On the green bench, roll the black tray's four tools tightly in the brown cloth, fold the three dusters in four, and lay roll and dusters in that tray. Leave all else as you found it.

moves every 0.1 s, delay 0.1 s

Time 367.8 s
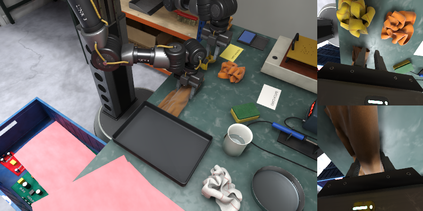C552 R527679410493599492582501442055e455619407 L555652440500600500581500442025e519620504

hold
hold
hold
hold
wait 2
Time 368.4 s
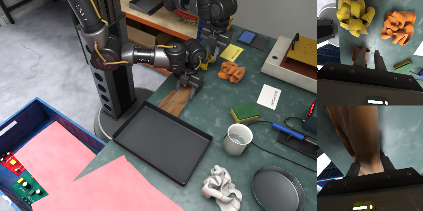C552 R527679410493599492582501442055e455619407 L555652440500600500581500442025e519620504

hold
hold
hold
hold
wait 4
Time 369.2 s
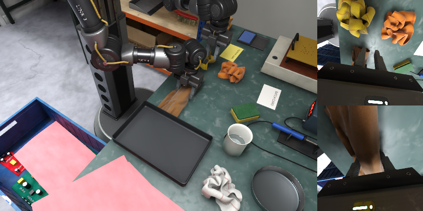C552 R527679410493599492582501442055e455619407 L555652440500600500581500442025e519620504

hold
hold
hold
hold
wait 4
